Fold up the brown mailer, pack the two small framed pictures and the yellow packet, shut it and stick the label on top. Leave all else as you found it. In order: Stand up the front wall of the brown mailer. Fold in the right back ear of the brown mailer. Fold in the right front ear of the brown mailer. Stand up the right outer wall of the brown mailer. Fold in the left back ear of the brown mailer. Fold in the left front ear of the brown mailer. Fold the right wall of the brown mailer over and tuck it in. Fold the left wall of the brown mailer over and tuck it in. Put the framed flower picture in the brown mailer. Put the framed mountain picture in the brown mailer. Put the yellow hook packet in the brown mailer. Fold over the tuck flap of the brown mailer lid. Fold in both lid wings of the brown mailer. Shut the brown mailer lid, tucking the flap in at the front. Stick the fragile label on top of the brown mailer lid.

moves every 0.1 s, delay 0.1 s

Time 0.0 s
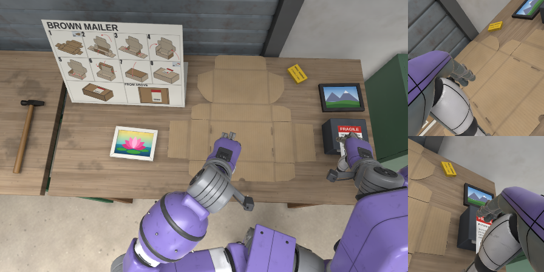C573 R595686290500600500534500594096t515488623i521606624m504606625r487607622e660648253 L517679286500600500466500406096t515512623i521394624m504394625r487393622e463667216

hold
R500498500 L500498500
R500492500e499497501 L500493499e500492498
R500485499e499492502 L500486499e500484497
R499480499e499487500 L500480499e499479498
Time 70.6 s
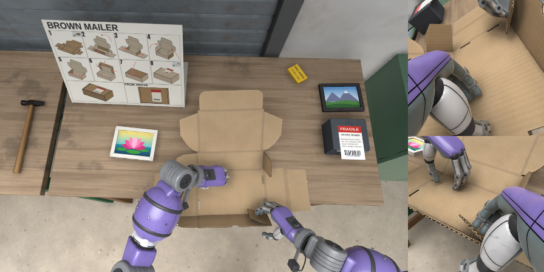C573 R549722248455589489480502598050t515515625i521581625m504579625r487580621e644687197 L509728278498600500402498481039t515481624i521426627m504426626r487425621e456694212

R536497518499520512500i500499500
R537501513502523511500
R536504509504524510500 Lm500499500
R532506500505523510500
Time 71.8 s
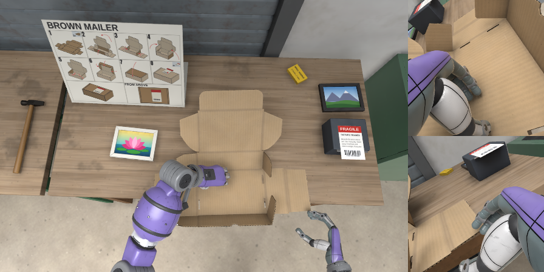C573 R583730246435555553564500577050t515514625i521580625m504579625r487580621e656688158 L509728278498600500402498481040t515481624i521425626m504426625r487425621e456693212

R490519514e486523507
R487509519e487518514
R488503518 Li501485501
R493501511
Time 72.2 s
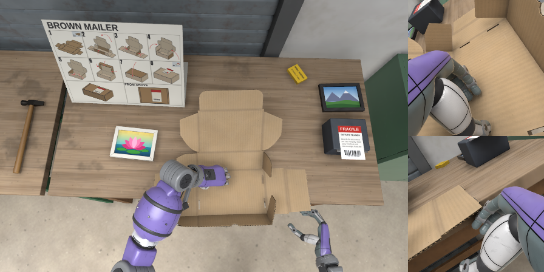C573 R580739251436554554564500577050t515514625i521580625m504579625r487580621e650698159 L509729278498600500402498481040t515481624i521425625m504426625r487425621e456694212

hold
Lm500499501
Ri501501500 Li501485502
R500497502
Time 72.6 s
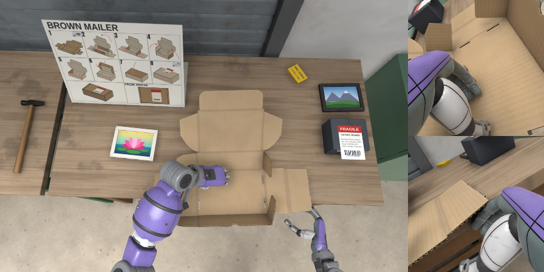C573 R578739253436554554564500577049t515514625i521578625m504579625r487580621e648700161 L509729278498600500402498481040t515481624i521425625m504426625r487425621e456693211

R500485502
R499473502i501502500 Li500485501
R497468502499496498500
R496467504497492497500i500502500 Li500486501
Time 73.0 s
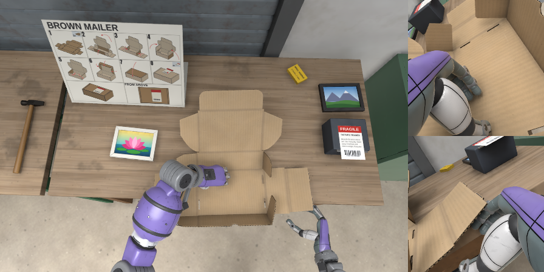C573 R578731253435555553564500577049t515514625i521579625m504579625r487580621e650697162 L509728278498600500402498481040t515481624i521425626m504425625r487425621e456693212

R496474508496486494500
R496481512497480492500
R497486514497477490500
R498487516496476489500
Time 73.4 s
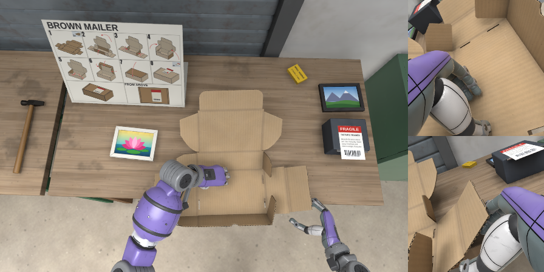C573 R576721256431564535544498590050t515514625i521580625m504579625r487580621e656686170 L509728278498600500402498481040t515481624i521425626m504426625r487425621e456693212

R497488517497477489500i500499501
R496488519500476489500
R495489520501476489500
R495489521503476489500
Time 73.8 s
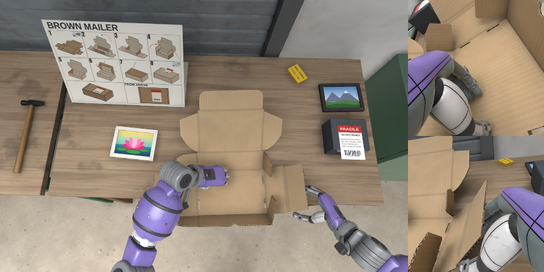C573 R574716262435576510510496599049t515514625i521579626m504579625r487580621e657676180 L509728278498600500402498481040t515481624i521425626m504426625r487425621e456693212

R493489518505476489500
R492490515507476490500i501501499
R492492513508477491500
R492493511510477492500e491498518
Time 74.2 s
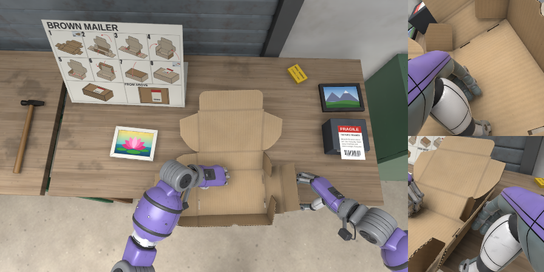C573 R572711269447585495473489596049t515514625i521578626m504579625r487580621e654673190 L509728278498600500402498481040t515481624i521425626m504426625r487425621e456693212

R491493510511477493500i500502500
R490494509512477494500 Li500486501
R490496508513477497500i500502500
R490497508513477499500
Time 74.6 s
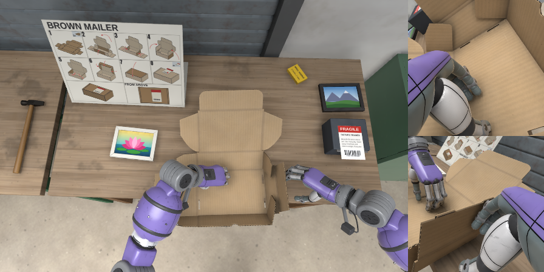C573 R568708272458590494441478578049t515514625i521579625m504579625r487580621e649673198 L509728278498600500402498481040t515481624i521425626m504426625r487425621e456693212

R490498507514478500500 Li500487501
R488498506514479500500
R483497505510484500500
R479495503506488498500
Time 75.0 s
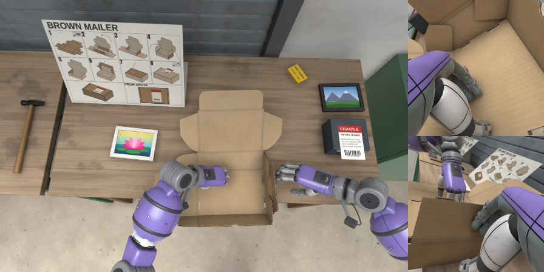C573 R563707274459591499420465549049t515514625i521579625m504579625r487580621e643678203 L509728278498600500402498481040t515481624i521426625m504426625r487425621e456693212

R485488499502490490500
R493480495500489482500e490473521
R496476495501489479500e489468522
R494476497502489479500
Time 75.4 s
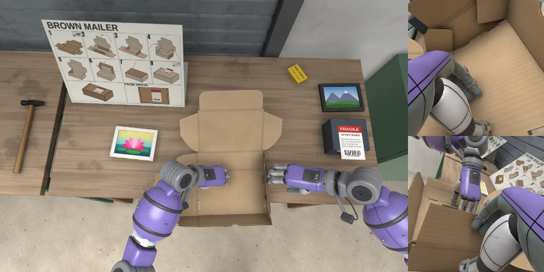C573 R558700273477597496408479534050t515514625i521579625m504579625r487580621e638673211 L509728278498600500402498481040t515481624i521426625m504426625r487425621e456693212

R486482502503490482500i500502501
R474489507503490486500
R461506510501492491500i500500501
R455522511500494495500i500498500 Lm500498500
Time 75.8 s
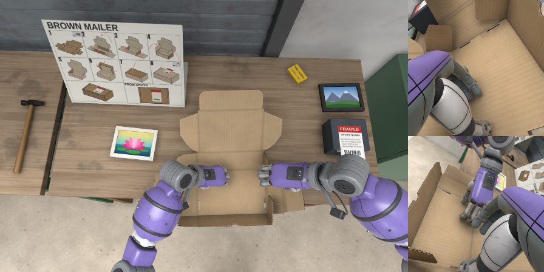C573 R551694273501600499402501519050t515514625i521581626m504579625r487580621e628663222 L509728278498600500402498481040t515481624i521426625m504426625r487425621e456694212

R464539509500497497500
R478551506500498498500i500499499e481519504
R490557503e492523498
R496556502e496525495 L499513499
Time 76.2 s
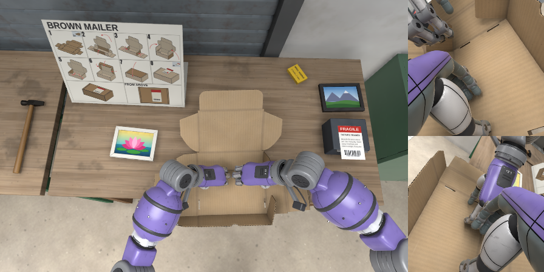C573 R537711276506600499401506513049t515514625i521579625m504579625r487580621e613668228 L509728278498600500402498481040t515481624i521426625m504424625r487425621e456694212

R499544502 L497501499m500500501
R500530501 L494487500499497503500
R500520500 L490471502500491501500i501492500m500501500
R500512499 L486461503501485499500i500508499m500501499
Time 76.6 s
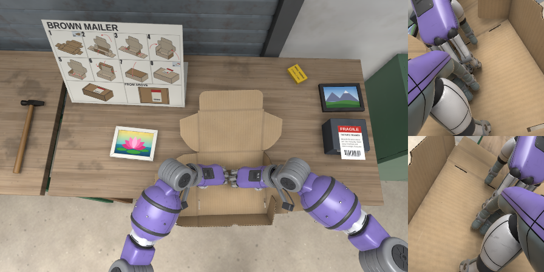C573 R537728276506600499401506513049t515514625i521579625m505579625r487580621e612677226 L507724278497600498403496477046t515481624i521413627m504425626r487425621e455693212

R501512499m499502500 L482461503501479498500i500512499
R502514499 L479465505500476497500
R502514499m499504501 L478476507496478494500
Ri500503502 L478488507493480490500i500502500
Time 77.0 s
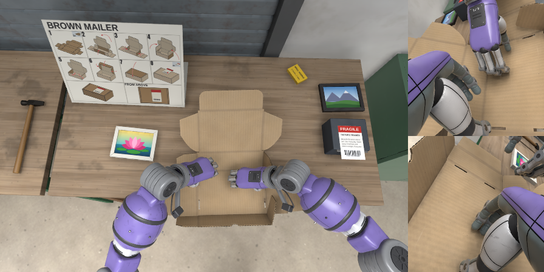C573 R536729276503600500401503514047t515514625i521577624m504577624r487580621e611678225 L499708279501600498415500448040t515481624i521424626m504426625r487425621e448688210

Ri500504502m500505502 L476496508491480488500
Ri500505502 L476500508490480488500
Rm500505501 L476500508490481487500
Ri500506501m500505501 L476501508490481487500
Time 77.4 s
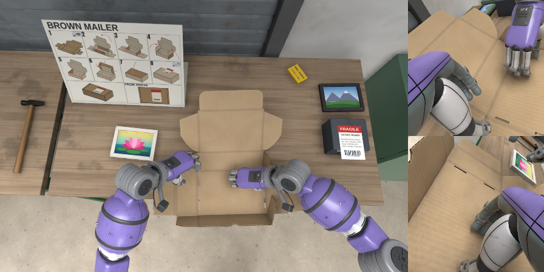C573 R536729276503600500401503514047t515514625i521576625m504578625r487580621e612678225 L489705282521597488435505424040t515481624i521426626m504426625r487425621e444688206

Ri500507501 L475502508490481488500
L475503508490481488500
Ri500508501 L477506510491481487500
L478510513492481486500
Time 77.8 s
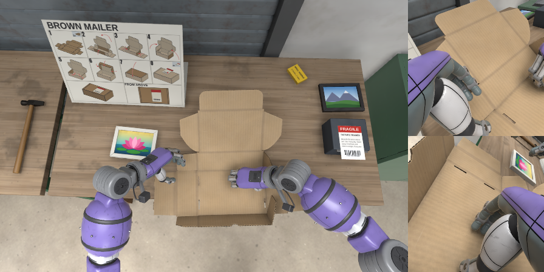C573 R536729276502600500401503514048t515514625i521577625m504579625r487580621e612678225 L480705285544588484461503408040t515481624i521426626m504426625r487425621e441689203

Ri500509501 L480518519494481485500
Rm500504502 L482523523497481484500
Ri500510501 L485527525498481483500
L491528524498483485500
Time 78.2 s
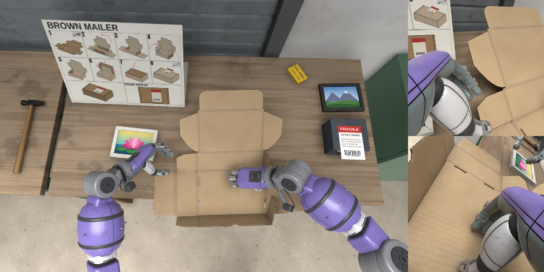C573 R537729276502600500401502514049t515514625i521577625m504579625r487580621e612678225 L472712293568573493489501401040t515481624i521426626m504426625r487425621e442693201

Ri500510501 L507529520498489491500
Ri500511501 L521527514499495496500
L529519506500498499500
Rm500504501 L528510499
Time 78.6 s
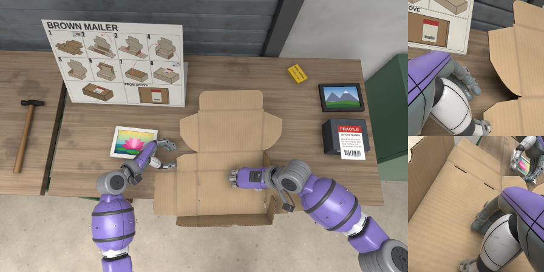C573 R537729276502600500401502514049t515514625i521577626m504580625r487580621e612678225 L477723300577564502503499400040t515481624i521426626m504426625r487425621e449698202

R501515499i500512500 L517505497
hold
Ri499512500
Ri499512500
Ri499513500
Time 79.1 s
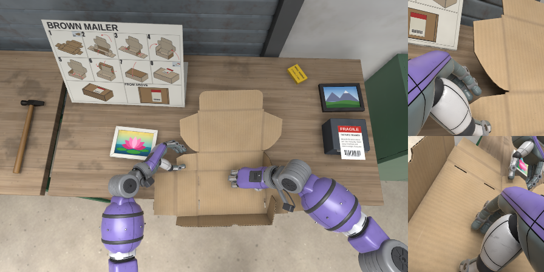C573 R537729276502600500401502513049t515514625i521578625m504580625r487580621e612678225 L483725299577564502504499400040t515481624i521426626m504426625r487425621e450702200

hold
L499502503
Ri499513501m500503502
Ri499514501
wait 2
Ri499515500 L498502491t500504500i500497500m500496500r500497500e491503489
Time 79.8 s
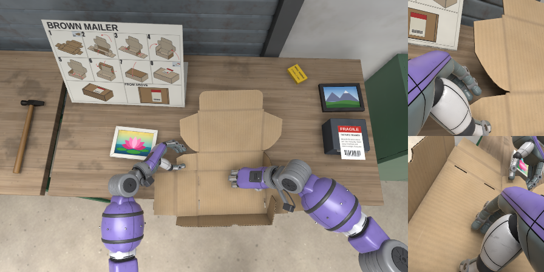C573 R537729276502600500401502513049t515514625i521578626m504580625r487580621e612678225 L483725299577564502504499400040t515481624i521426626m504426625r487425621e451702201

Rm500502502 L496501480t500505500i500495500m500495500r500495500
L496498475
L500494477
Ri500515499m501502501 L504491479
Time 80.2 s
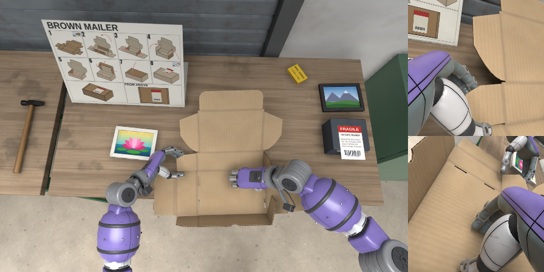C573 R537729276502600500401502513050t515514625i521579626m504580626r487580621e612678225 L482724292576565503504500400048t515485624i521421626m504421625r487421621e446704193

L508489480500500500500
L513490482501498502500
Ri500511500 L519492485503495505500
Rm500503502 L524497488505491509500
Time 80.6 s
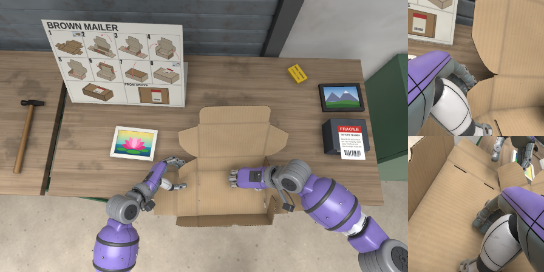C573 R537729277502600500401502513051t515514625i521582625m505579625r487580621e612678225 L485720283575566505506501400050t515485624i521420626m504421625r487420621e441706184

Ri500510501 L528501492508487512500i500502499
Ri500509501m499502502 L529504498509486514500
L529507504509486515500
Ri500508500 L525511510509487515500i501501500
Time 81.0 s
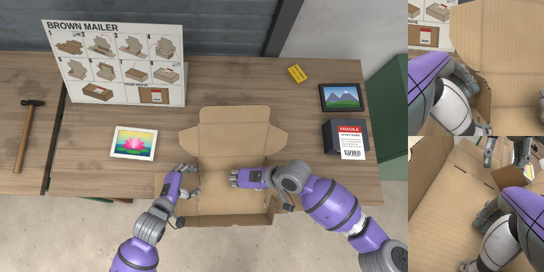C573 R537729277502600500401502514051t515514625i521582626m504579626r487580621e612678225 L496719279560576525522514403050t515486624i520421625m504421625r487420621e444711178

L523514512509488514500
Ri501507500m499503501 L520516514508489514500i501500501
L516516513506492512500
Ri501506500 L502504503500500502500
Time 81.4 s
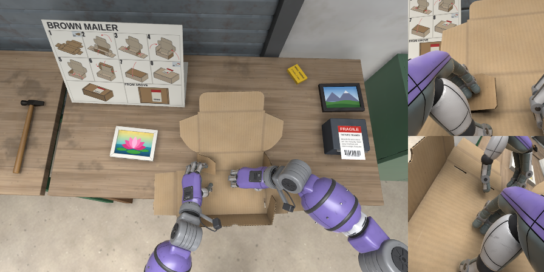C573 R536729276502600500401502514051t515514625i520582626m504579626r487580621e612678225 L505724284537582544535532412049t515486624i521422625m504421625r487420621e461721179

L486491493494508491500
Ri502505500 L477488490491511486500
Ri502504500m499503501 L475490490490512485500i500499500
L471493486488513487500
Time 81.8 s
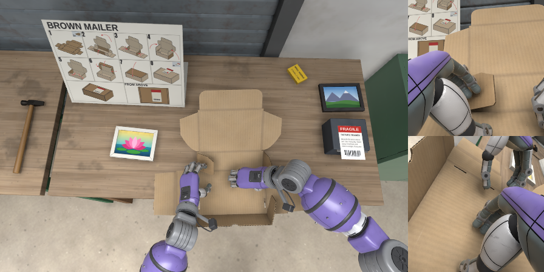C573 R536729276502600500401502514051t515514625i520582625m504579625r487580621e612678225 L502722282546581538531525408049t515486624i522421626m504421625r487420621e454718179

Ri502504500 L465496480486513489500i499499500
Ri502503500 L461498475485512491500
Ri501503501 L461500470486511493500
Ri501502501 L463503461489509497500
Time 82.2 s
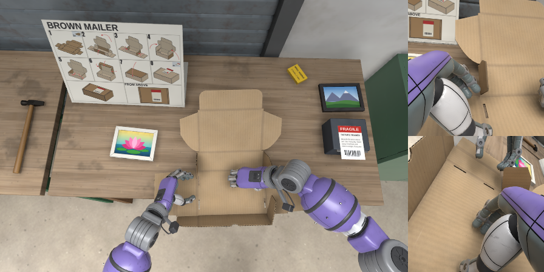C573 R536729277502600500401502514050t515514625i521582625m504579625r487580621e612678225 L489720272564576512516503401050t515486624i521420626m504421625r487420621e436705174

Rm499504502 L469507454493506500500
L475508449495504501500
Ri501502501m499505502 L482508447496503501500e485480449
Ri501501501 L497507453e496491455
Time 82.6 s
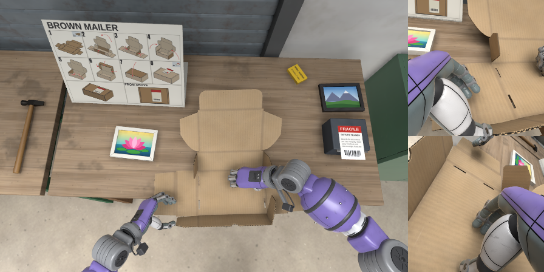C573 R536729277502600500401502514050t515514625i521581625m504578625r487580621e612678225 L475722251566575498506491401050t515486624i521420626m504421625r487420621e424694157

L511506461
L524505480
Ri501500501 L530503500
Rm499505502 L519496514
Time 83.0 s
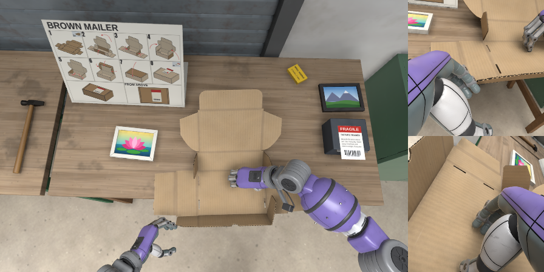C573 R536729277502600500401502514050t515514625i521581625m504579625r487580621e612679225 L479724235565576496505490401050t515486624i520420626m504421625r487420621e424693142

Ri502499501m499506502 L504490522i501500500
L502488525
L506489525500500501500
Ri501499501 L513491523501502503500
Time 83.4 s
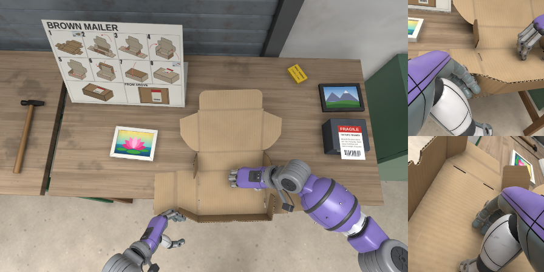C573 R536729277502600500401502514050t515514625i521581626m504579625r487580621e612678225 L485721243565576495505489401049t515486624i521421626m504421625r487420621e423694153

L519493520501504505500
Ri501498501m499507501 L523497512502507507500
Ri501498500 L526501505504509509500i500498500
Rm500506501 L527506497505509510500
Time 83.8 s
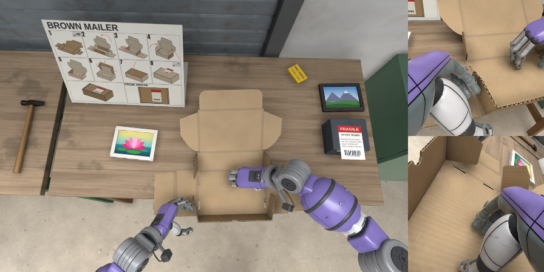C573 R536729277502600500401502514050t515514625i521580626m504579626r487580621e612678225 L492718250559580492499491400049t515486624i521422625m504421625r487420621e426696166

L525509491506509510500
R503515498499500496500 L521512487505509509500
Ri500498500 L514512488504507506500
Rm500504501 L497501502499499498500
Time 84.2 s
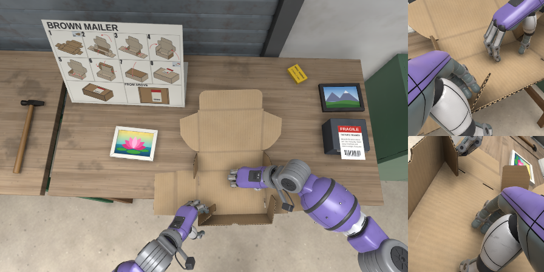C573 R536729277502600500401502514051t515514625i522580626m504580625r487580621e612679225 L502721247545589492487498401050t515486624i521420625m504421625r487420621e430700171

Ri500497500 L477488518494491490500
L462485526495487484500
L456489526498487480500i500501500
L457491527500490478500
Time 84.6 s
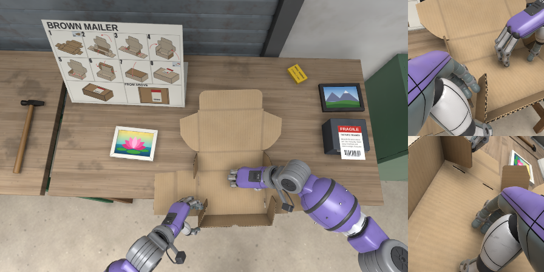C573 R536729277502600500401502514050t515514625i522580625m504580625r487580621e612679225 L495718251556583493495495400050t515486624i521420625m504421625r487420621e427697169

Ri499497501m501504502 L463491526502494479500e505507493
Rm501503502 L475493522506502480500
L488495517509511481500
Ri499497500 L495495515510515482500
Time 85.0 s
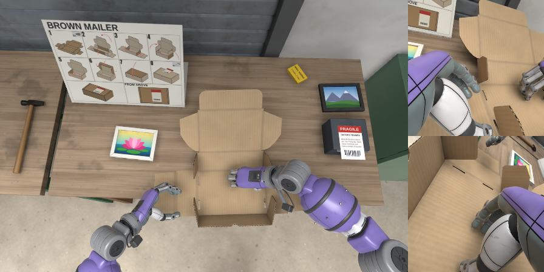C573 R536729277502600500401502514050t515514625i522580626m504580625r487580621e612678225 L480713262580561500501499400050t515486624i521420625m504421625r487420621e429699165

Ri499497500 L497493515511515483500
Rm501503501 L498493515511515482500
L499493514510514483500
L500496509506509490500
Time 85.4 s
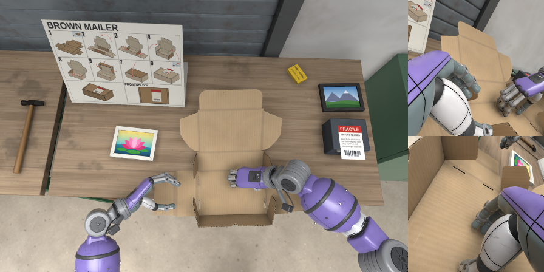C573 R536729277502600501401502514050t515514625i521579626m504580625r487580621e612678225 L478709267592538489481518403050t515486624i521421625m504421625r487420621e439706178

hold
L500501501500500500500
hold
hold
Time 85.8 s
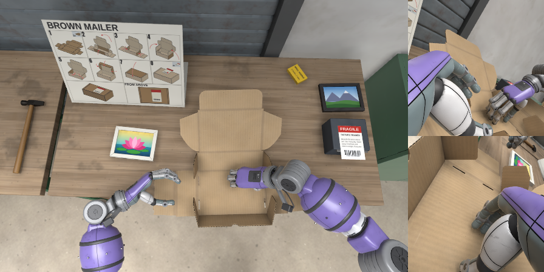C573 R536729277502600500401502514050t515514625i521579625m504580625r487580621e612678225 L479707269594530483475526407050t515486624i521421625m504421625r487420621e443707184

Lt500506501i500492499m500496500r500499500
Lt499522499i500475495m500483498r500490500
Rm500502501 Lt499537492i500462489m500466493r500477497
Lt500540485i500463486m500459487r500465491
Lt499529485i500475488m500465485r500465487
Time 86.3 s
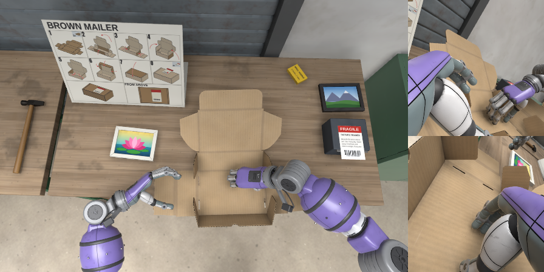C573 R536729277502600500401501514050t515514625i521579625m504580625r487580621e612678225 L479707269594530483475525407090t514506624i521398621m504404623r487410621e443707184

Lt500515489i500486491r500471486
Lt501506494
Lt501503496m500498498
L502502504499500499500r500498498
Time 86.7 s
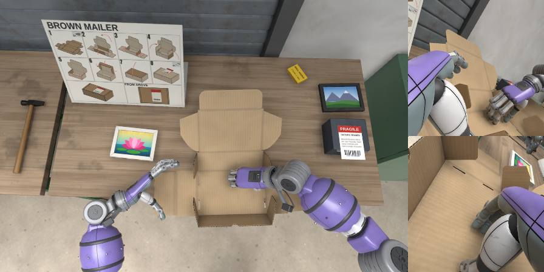C573 R536729277502600500401501514050t515514625i521579625m504580625r487580621e612678225 L479707269594530483475525407096t514535608i521371608m504370609r487371606e443707184

L512509519498501494500
Rm500501501 L523515532496501490500
L530515532497502490500
L532512523498502493500
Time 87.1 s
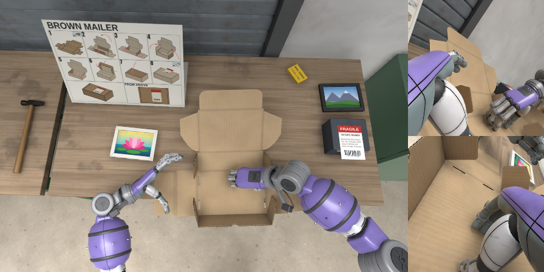C573 R536729277502600500401502514050t515514625i521579625m504580625r487580621e612678225 L483710276596521481476525406096t515536606i521370607m504370608r487369604e449707192

L531508512500501497500
L526505504501501499500
L516505496
L505506490499500500500
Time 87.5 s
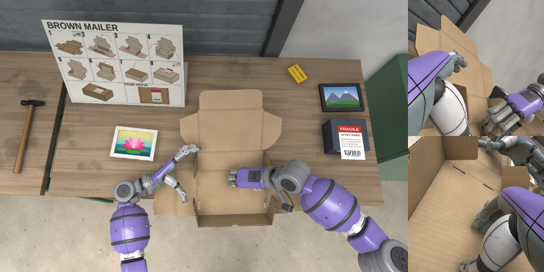C573 R536729277502600500401502514050t515514625i521579625m504580625r487580621e612678225 L497714282597515478475526407096t515536606i521370607m504370608r487369604e458708199

L500505486500500500500
Ri500498500 L500503485502500500500
L500502486503500500500
L500502486504500500500
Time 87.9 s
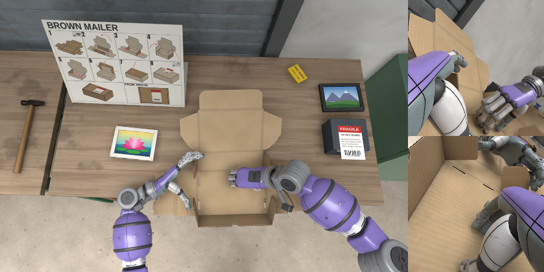C573 R536729277502600500401501514050t515514625i521579625m504580625r487580621e612678225 L498715276597515479475527407096t515536606i521370607m504370608r487369604e457712193

L501503485503500500500
L501503485503500500500
L501504485502500500500r498502502
L501504486501500500500
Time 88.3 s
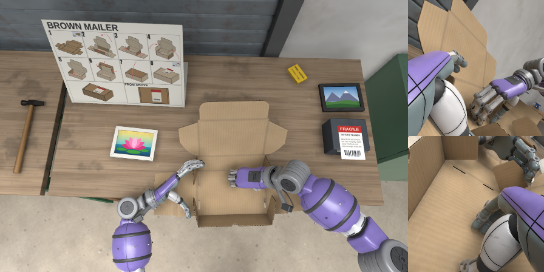C573 R536729277502600500401502514050t515514625i521579625m504580625r487580621e612678225 L498715269597517480475533409096t515536606i521370607m504370608r489367603e456715185

L501504492r497503503
Ri500499501m501501501 L500503498
Lr497503503
Lr496503502
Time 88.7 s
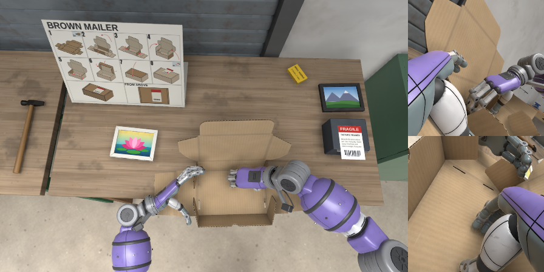C573 R536729277502600501401502514050t515514625i521579625m504580625r487580621e612678225 L498716265597518481476535409096t515536606i521370607m504370608r489368604e456717181

R504512498 Lr496503502
R504502498 Lr496503502
R504487499m500500501 Lr496503502
R504465500 Lr495503502
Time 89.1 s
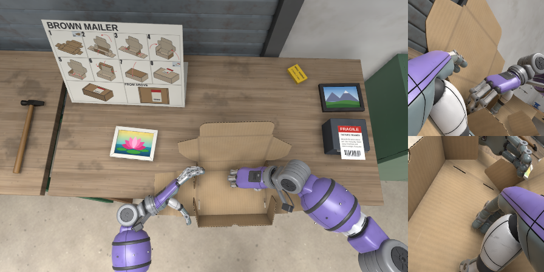C573 R536728276503600500401503514051t515514625i521580626m505581626r487580621e612678225 L498716265597517481476535410096t515536606i521370607m504370608r489369604e456717181

R506449500i500500499m499499500e507473506
R519453500500499500500i500501499m500499499e516474501
R535465500499499501500m500499499 Lr495502501
R548475500499499502500i500501500
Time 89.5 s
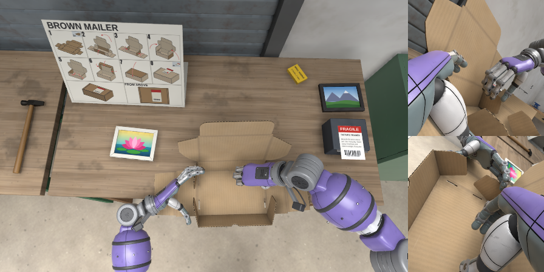C573 R541711276505600500401505513049t515514625i521578625m504580626r487580621e616669226 L498716265597517481476535410096t515536606i521370607m504370608r488370605e456718181

R555483499500498503500 Lr495501501
R556489498500498504500
R556492498500498504500
R557496498500498506500e530499476
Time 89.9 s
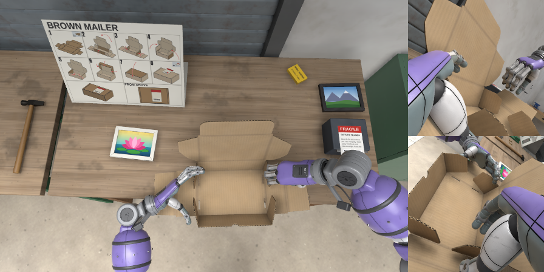C573 R563702276500600500401500511050t515514625i521579625m504579625r487580621e631667219 L498716265597518481476535410096t515536606i521370607m504370608r488369604e456717181

R557501497500498508500e527501475 Le497498500
R554508496500498509500e522505477
R546514497500498508500
R526525498500499504500
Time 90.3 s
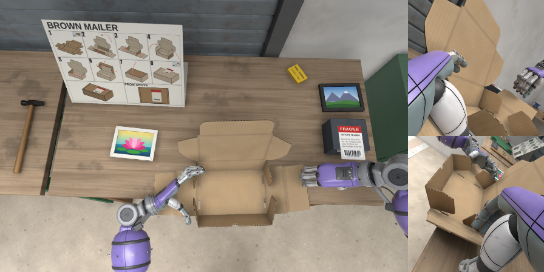C573 R587702274489599501401489508050t515514625i521579625m504579625r487580621e642667208 L498716265597518481476535410096t515536606i521370607m504370608r487369604e455717181

R507531499
R490521500500500498500
R480504500500500496500 Lr496502502
R479491500499500493500
